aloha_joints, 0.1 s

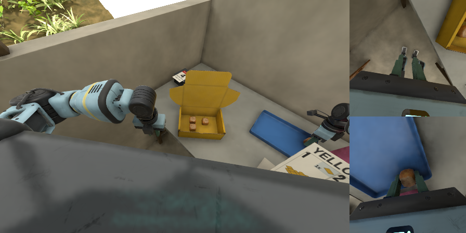R joints 96 56 -117 46 103 -68 -52, 467 -631 27, -14 -11 -98, 66 -75 -1, 35. L joints 81 40 -81 127 71 -96 88, 342 139 123, 0 0 -100, 6 -100 0, 24. Torso joints 480. Base. Camera 131 11 590, 55 9 -83, 16 -99 0
[1.417, 0.695, -1.405, 2.217, 1.231, -1.668, 1.539, 0.22, 1.673, 0.975, -2.041, 0.801, 1.801, -1.179, -0.903, 0.32, 0.480, 0.000, 0.000, 0.000]

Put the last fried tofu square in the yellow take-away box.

[1.417, 0.696, -1.405, 2.218, 1.231, -1.668, 1.539, 0.22, 1.729, 1.011, -2.038, 0.859, 1.767, -1.220, -0.880, 0.32, 0.480, 0.000, 0.000, 0.000]
